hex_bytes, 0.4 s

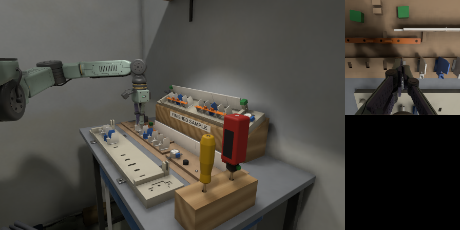R -144 275 918, 0 100 0, 55 0 -84, 1. Base. Camera 339, 0 26 97, 100 -1 0

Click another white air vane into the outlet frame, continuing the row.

63795F571800800800FFE800800800
